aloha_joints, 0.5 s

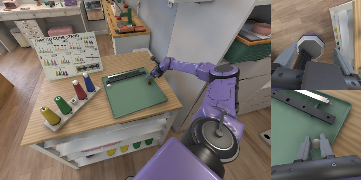R joints 92 82 63 72 119 42 -62, 554 -585 35, 59 19 -79, 30 -95 0, 24. L joints 137 67 55 119 74 109 -134, 427 278 228, 0 0 -100, 56 -83 0, 94. Torso joints 685. Base. Camera 109 -53 640, 50 -45 -74, -67 -74 0
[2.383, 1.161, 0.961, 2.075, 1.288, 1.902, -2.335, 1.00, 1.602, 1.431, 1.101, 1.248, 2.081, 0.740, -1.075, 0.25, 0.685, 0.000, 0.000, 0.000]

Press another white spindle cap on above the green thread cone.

[2.382, 1.160, 0.961, 2.074, 1.289, 1.901, -2.336, 1.00, 1.747, 1.472, 1.099, 1.506, 1.703, 0.756, -0.655, 0.00, 0.685, 0.000, 0.000, 0.000]
